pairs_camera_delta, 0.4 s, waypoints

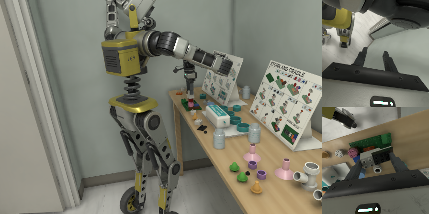R 183 -103 1488, 8 93 36, -12 -35 93, 78. L -177 -336 1477, -55 80 24, -60 -58 55, 46. Base. Camera 552, -9 -93 -36

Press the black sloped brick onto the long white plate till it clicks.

R: position x=+0 y=-6 z=-3 rotation rx=-0.4 ry=+0.1 rz=-0.2 grip=-2 | L: position x=+1 y=+0 z=+0 | base forward=+0 left=+0 turn_left=+0.0
